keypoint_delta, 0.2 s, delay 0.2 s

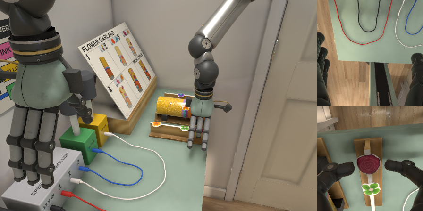R 150 511 660, 0 100 0, -24 0 -97, 42, tips 0 -31 129, 23 100 131, 0 28 131, -23 100 131. L -158 249 294, 0 100 0, 25 0 97, 126, tips 0 76 145, 23 -74 147, 0 -74 147, -23 -74 147. Base. Camera 556, 0 52 85, 100 0 0

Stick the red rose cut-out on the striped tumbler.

R501501500498501496500500506t500504500i500502498m500497500r500502498 L500500500 B500500500
